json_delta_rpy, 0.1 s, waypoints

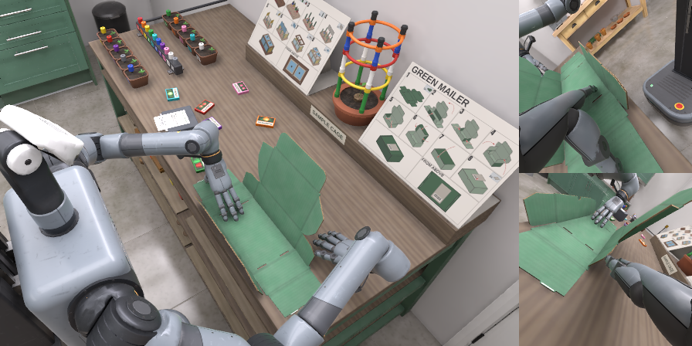R 620 -209 817, 0 1 -100, -2 100 1, 28, tips 58 103 74, 33 143 97, 6 152 101, -22 144 97. L 442 204 799, 1 14 -99, 0 99 14, 96, tips 16 23 117, 34 -144 95, 6 -160 91, -22 -146 95. Base. Camera 144 -531 1819, 35 56 -75, 86 -51 2

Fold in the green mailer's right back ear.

{"right": {"position": {"x": -13.8, "y": -36.7, "z": -1.5}, "rotation": {"roll": -0.7, "pitch": -0.2, "yaw": -0.1}, "thumb": {"thumb_x": -1.0, "thumb_y": 0.0, "thumb_z": 0.0}, "index": {"index_x": -0.1, "index_y": 0.1, "index_z": -0.3}, "middle": {"middle_x": 0.0, "middle_y": 0.1, "middle_z": -0.1}, "ring": {"ring_x": -0.3, "ring_y": 0.0, "ring_z": 0.0}}, "left": {"position": {"x": -0.2, "y": 1.6, "z": -10.0}, "rotation": {"roll": 0.8, "pitch": 0.7, "yaw": 0.7}, "thumb": {"thumb_x": 1.6, "thumb_y": -8.6, "thumb_z": 3.4}, "index": {"index_x": -0.1, "index_y": 2.7, "index_z": 3.4}, "middle": {"middle_x": 0.0, "middle_y": 0.9, "middle_z": 1.8}, "ring": {"ring_x": 0.3, "ring_y": 1.6, "ring_z": 2.2}}, "base": {"forward": 0.1, "left": 0.0, "turn_left": 0.0}}
